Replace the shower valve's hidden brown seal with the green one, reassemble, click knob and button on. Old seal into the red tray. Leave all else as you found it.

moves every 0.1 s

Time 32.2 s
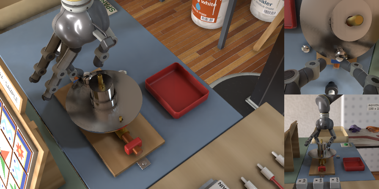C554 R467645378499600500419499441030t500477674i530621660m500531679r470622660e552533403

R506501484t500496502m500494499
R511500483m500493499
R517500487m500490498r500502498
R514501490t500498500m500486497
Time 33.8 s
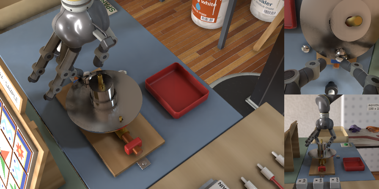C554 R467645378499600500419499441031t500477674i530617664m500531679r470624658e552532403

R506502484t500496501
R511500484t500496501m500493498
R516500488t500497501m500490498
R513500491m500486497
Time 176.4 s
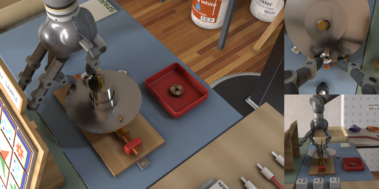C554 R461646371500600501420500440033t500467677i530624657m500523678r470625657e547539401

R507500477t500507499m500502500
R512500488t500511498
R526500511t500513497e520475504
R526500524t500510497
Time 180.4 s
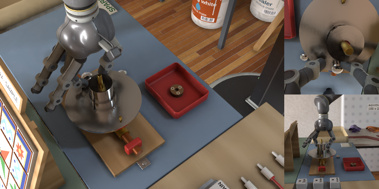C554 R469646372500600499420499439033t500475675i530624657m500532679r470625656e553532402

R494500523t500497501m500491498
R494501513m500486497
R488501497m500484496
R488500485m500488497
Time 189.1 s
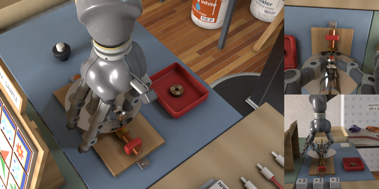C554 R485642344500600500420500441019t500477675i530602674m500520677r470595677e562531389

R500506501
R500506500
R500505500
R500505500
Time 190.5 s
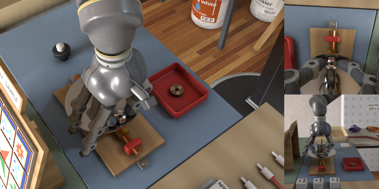C554 R486646343500600500419500441025t500474675i530602674m500523677r470595677e562532388

R517499498t500499500i500508495m500502500r500511494
R517499510t500499500i500513492r500517491
R506499512i500510493r500522486
R492500509t500499500i500508494
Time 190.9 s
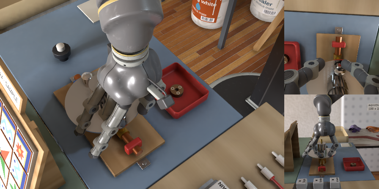C554 R492645344500600499420499440035t500473675i530612668m500531679r470611668e565528390

R487501511i500506495m500493499
R489501515i500505496m500492498
R493500519i500505496m500489498
R495501516i500505496m500486497
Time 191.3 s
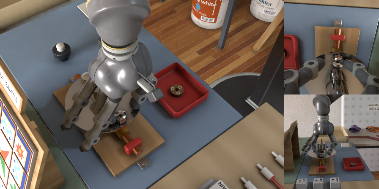C554 R487645348500600499420499440038t500473676i530613667m500535680r470620661e563528391

R482501498m500484496
R470501480i500505496m500485496
R482501480i500505496m500496499r500501499
R503501489i500505496m500504501r500503498
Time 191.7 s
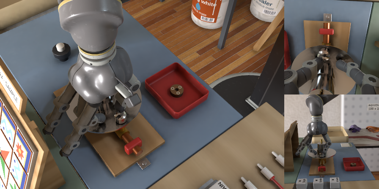C554 R479645345501600501419501441027t500469676i530615665m500519676r470620661e558536389

R513500488i500505496m500506502
R512501483t500505500i500505496
R507500480t500507499i500505495
R505501483t500511498
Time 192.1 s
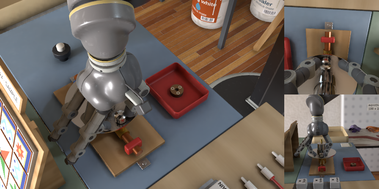C554 R484645340500600500420501440037t500464677i530620661m500524678r470623659e560535387

R517501503t500513497
R529500522t500512497i500505496m500501500
R518498522t500504499i500505496
R497499511t500498500r500501499
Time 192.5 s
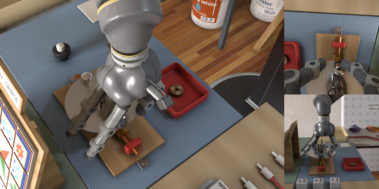C554 R492645344499600499420499440032t500477675i530620661m500532679r470623659e565528390

R487502510t500496501i500504497m500493498
R488501516m500492498
R494500520m500490498
R495501516m500486498
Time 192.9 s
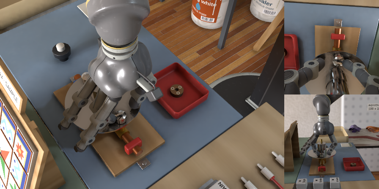C554 R487645349499600499420499440038t500473675i530622659m500535679r470623658e563528392

R483501496m500485497
R470501478m500487497
R482501479i500502498m500498499
R503501489m500504501r500501499
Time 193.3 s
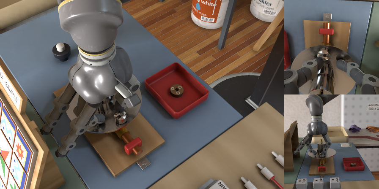C554 R479646345501600501420501441027t500469676i530622659m500520677r470624658e557536389

R513499488
R512500483t500504499i500503497m500504501
R507501480t500507499
R506501483t500511498
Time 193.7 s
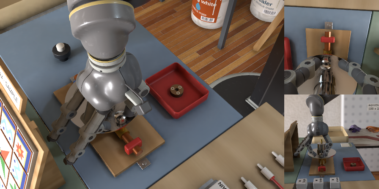C554 R484645340500600500420501440037t500464677i530622660m500525678r470624657e560535387

R517501503t500513497i500504496
R529500522t500512497
R518498522t500505499
R497499511t500498501
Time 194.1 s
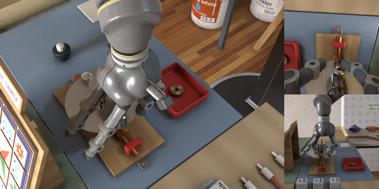C554 R492645344499600499420499440032t500477675i530621660m500532680r470624657e565528390

R487502510t500496501m500493498
R488500516t500496501m500492498
R494500519m500490498
R495501515m500486497
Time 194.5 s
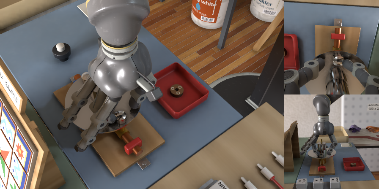C554 R487645349499600499420499440038t500473676i530621660m500535680r470624657e563528392

R483501496m500484497
R471501479m500487497
R482501479i500505496m500498500
R502501489m500504501
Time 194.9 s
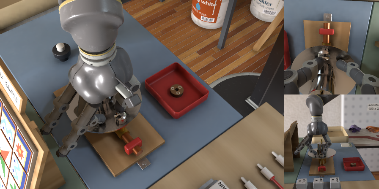C554 R479646345501600501420501441027t500469676i530622659m500520677r470624657e557536389

R512499488i500503497m500505501
R513500483t500504499m500504501
R508501479t500507499
R504501481t500511498
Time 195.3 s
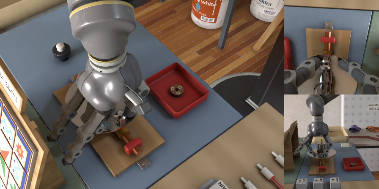C554 R484646340500600500420500440037t500464677i530625657m500525678r470624657e559535387

R506501494t500513497
R511500508t500512497
R509499510t500508498
R504499504t500502500
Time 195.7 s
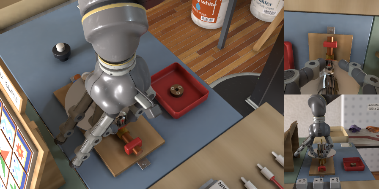C554 R487645340500600500420500441025t500477675i530625656m500525678r470624657e562532387

Rt500497501
Rt500495501
R502499502
R510500508
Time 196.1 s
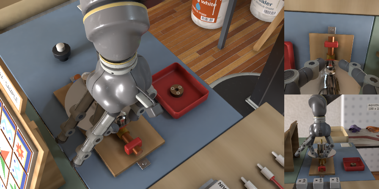C554 R488646341500600500420500441028t500474675i530625656m500525678r470624657e562532388

R517500514
R508499513
R494500509
R487501511m500493498
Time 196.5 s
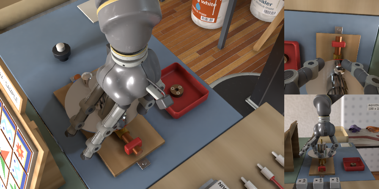C554 R491646344500600499420499440036t500473676i530625656m500532680r470624657e564528390

R489500515m500492498
R494500518m500489497
R496501515m500486496
R482501497m500484496
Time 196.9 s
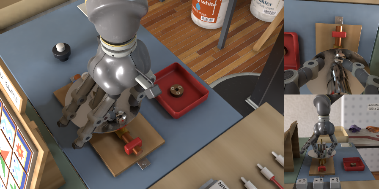C554 R487646350500600500420499440036t500473676i530625656m500532679r470624657e563528392

R470501479m500485496
R482502479m500496499
R503501489m500504501
R513499488m500506502
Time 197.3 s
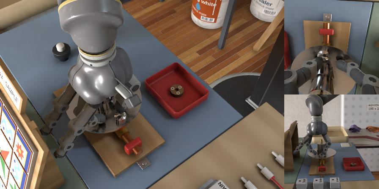C554 R479646345500600501420501441028t500469676i530625656m500520676r470624657e558535389

R512501483t500505499m500505502
R507501480t500507499
R506501482t500511498
R519500500t500513497
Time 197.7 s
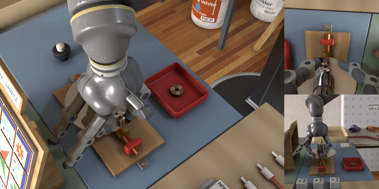C554 R484646339500600500420501440036t500465677i530625656m500525678r470624657e560535386

R530500521t500513497
R518499522
R496499511t500499500
R487502510t500496501m500493498
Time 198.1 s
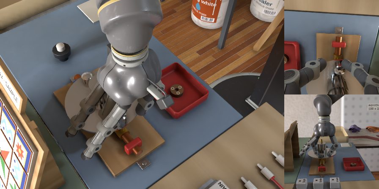C554 R491646344500600499420499440030t500477675i530625656m500530679r470624657e564529390

R487500516m500494498
R492500521t500497501m500492498
R494501517m500487498
R482501497m500485497
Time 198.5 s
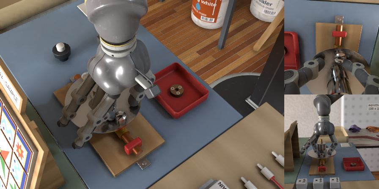C554 R486646351500600500420499440034t500473676i530625656m500531679r470624657e562529393

R471500478m500487497
R482501478m500498499
R503501489m500503501
R512500488t500505499m500505501
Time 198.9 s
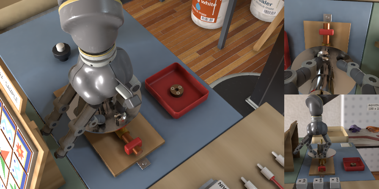C554 R480646345500600501420500441030t500468677i530625656m500522677r470625657e558535389

R512501483t500506499m500504501
R510501478
R509500479t500510498
R520500498t500514497
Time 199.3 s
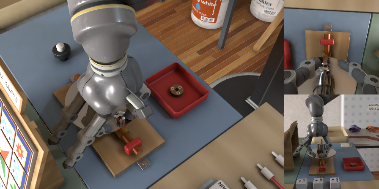C554 R484646339500600500420500440036t500466677i530625656m500525678r470625657e560535386

R529500521t500513497
R517499523t500507498
R496499512t500499500
R487502511t500496501m500494499
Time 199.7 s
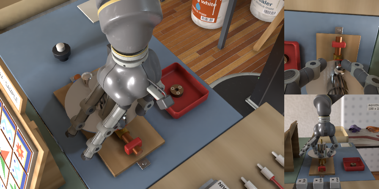C554 R491646344500600499420499440028t500478674i530625656m500529679r470625657e564529390

R487500517t500495501m500495499e496502501
R490500522m500493499
R495501519m500487497
R492501505m500485497
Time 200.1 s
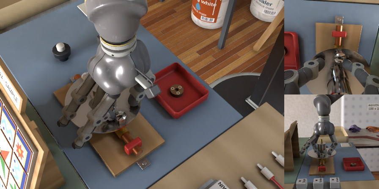C554 R487646351500600499420499440035t500473675i530625656m500531679r470625657e563528392

R487500489m500487497
R493500482m500493498
R503499484t500503501m500494500
R505498490t500504501m500497501
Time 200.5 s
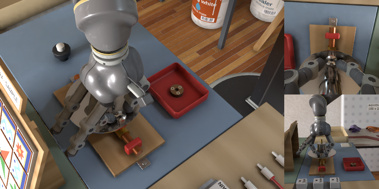C554 R484646345500600500420500441023t500473676i530625656m500520677r470625657e561532389

R503500497t500504500m500503501
R501502500t500501500m500499500
R500501500500502500500t500505498i500497503m500491497r500497502
R499500500500514500500t500509497i500493506m500483494r500493506
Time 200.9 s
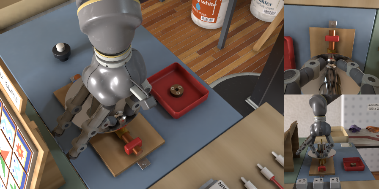C554 R485646344500600500419500442021t500475676i530625657m500520678r470624658e561532388

R500500500500527500500t500512496i500493506m500480492r500493506
R500500500500533500500i500492506r500492506
R500500500500534500500t500513495i500492506r500492506
R500500500500534500500i500492506m500481493r500492506
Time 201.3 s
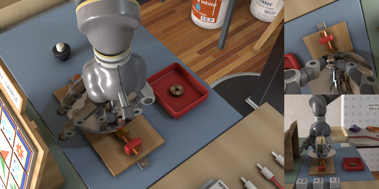C554 R485646344500600500401500484019t500476676i530615664m500518678r470614665e563533385

R500500500500532500500i500492505r500492505
R500500500500519500500t500512496i500492505r500492505
R500500501500506500500i500492505m500480492r500492505
Ri500492505r500492505
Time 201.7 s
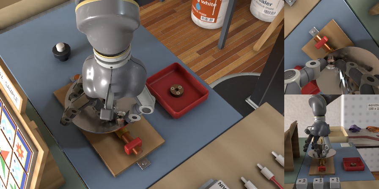C554 R485646344500600500401500514019t500477675i530606671m500519678r470605671e565534383

Ri500492504
Rt500509497i500496502m500485494r500497501
Rt500503499i500502499m500495498r500502499
R500499501t500499500i500506497m500501500r500504498
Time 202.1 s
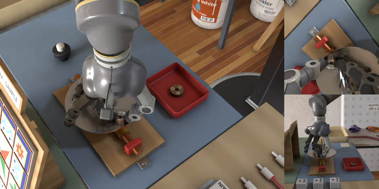C554 R485646344500600500401500514020t500476675i530600674m500519678r470600674e565533383

Rt500498500m500502500r500504498
R500499501t500497500m500503500
R500496500t500496500m500504500
R500491500t500496500i500506496m500505500r500506496
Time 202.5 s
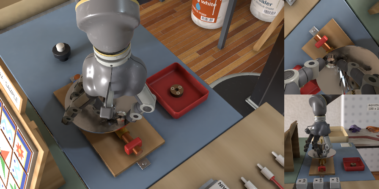C554 R485645344500600500401500514026t500473676i530604672m500523678r470603673e565533383

R498478500t500488500i500513491m500512500r500513491
R496465500t500484500i500515489m500517500r500514490
R491459503500501500500t500487500i500513490m500514500r500514490
R486462509500502500500i500509493r500510492
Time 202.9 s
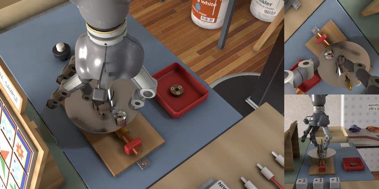C554 R483631345500600500401500515055t500460676i530619662m500538678r470618662e567530386

R481472522
R479482535500501500500i500503498r500502498
R477492546500501500500r500505496
R476500552500501500500
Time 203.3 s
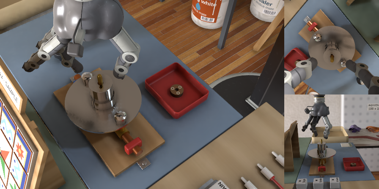C554 R474622359499600500401499517061t500457676i530625657m500541678r470622660e564528392

R473508553500502500500r500503497
R470514551
R468522547501501500500i500501499
R467528542500502500500
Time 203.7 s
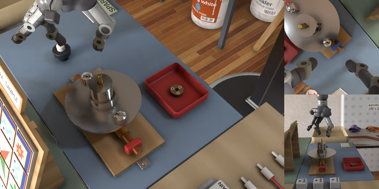C554 R461628382500600500402500519061t500457676i530624658m500541678r470625657e554532400

R468532540500502500500
R470534540i500502498
R473533538500501501500
R477530534
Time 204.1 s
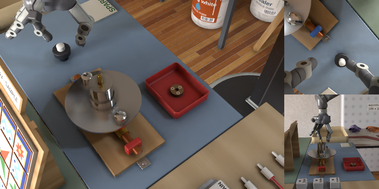C554 R447643400501600500402501521061t500457676i530623659m500541678r470625657e541544407

R483522525
R489514516
R495507507
hold
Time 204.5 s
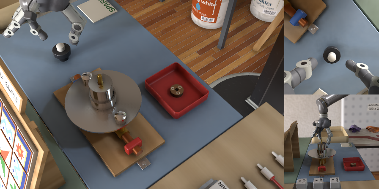C554 R442650408500600500402500521061t500457676i530623659m500541678r470625657e536550411

hold
hold
R499513500
R499526500t500504500i500502498m500496500
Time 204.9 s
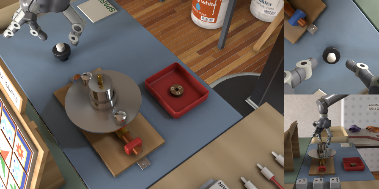C554 R442652408500600500402500521061t500457676i530623659m500541678r470625657e535551410

R499530500t500512500m500488500
R499524500t500512500m500488500
R500513500t500503500i500502498m500495499
R500504499t500512497i500499500m500481494r500495504
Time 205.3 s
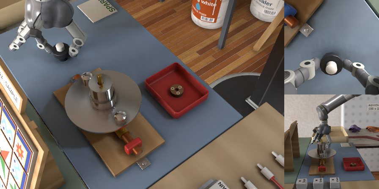C554 R442662408500600500402500521045t500464676i530622659m500533678r470625657e533556410

Rt500524492i500497503m500463485r500493506
Rt500532487i500494505m500453477r500493506
Ri500494505m500454478r500492506
Rt500533487i500493505m500452477r500492506
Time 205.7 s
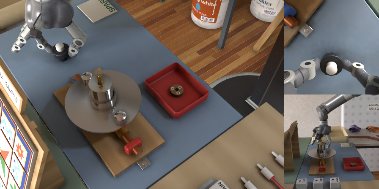C554 R442663408500600500402500521041t500466675i530616665m500531677r470617663e533556410

Rt500532488i500494505r500492506
Ri500495503r500492505
R501500500i500496503r500492505
R501497500i500498501r500492505
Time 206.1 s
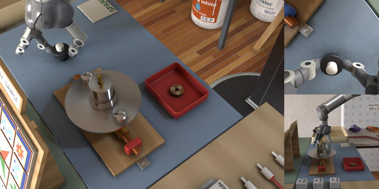C554 R442663408500600500402500521041t500467675i530606671m500531677r470607670e533556410

R501492499r500492505
R505482493500495500500
R511474484500489500500
R520469472500480500500
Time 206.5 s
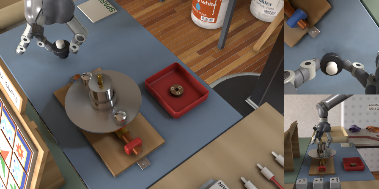C554 R444656404499600500401500513041t500467675i530603673m500531677r470599675e536550409

R526467464501471500500
R527466461501466499500
R526466462500465499500
R526467462500466499500
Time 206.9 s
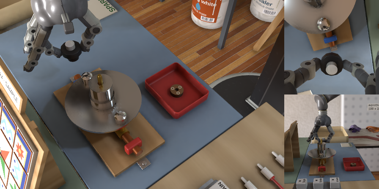C554 R456641387499600500406499465041t500467675i530603673m500531677r470599675e547537406

R528467462500466499500
R528467462500466499500
R527467464501467500500
R523470465501468500500
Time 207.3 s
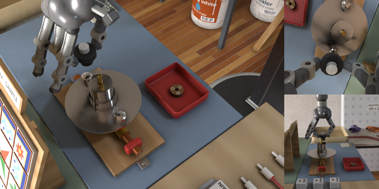C554 R468626371499600500437499422041t500467675i530603673m500531677r470599675e556527404

R520476466500472499500
R514488472500484499500
R509498481500495499500
R505502489
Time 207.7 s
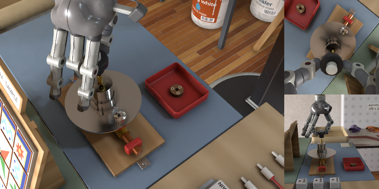C554 R475620358500600500461500408041t500467675i530603673m500531677r470599675e560525402

hold
hold
hold
hold
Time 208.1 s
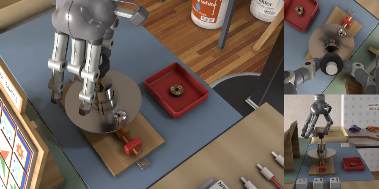C554 R475620358500600500460500408041t500467675i530603673m500531677r470599675e560526402

R500502501
R500504502
R500505501
R500504500
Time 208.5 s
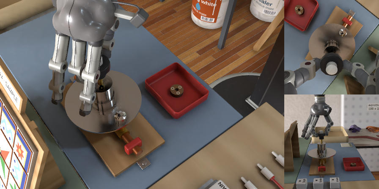C554 R475622358500600500460500408041t500467675i530603673m500531677r470599675e559526402

R500504500
R500505500
R500505500
R501505500
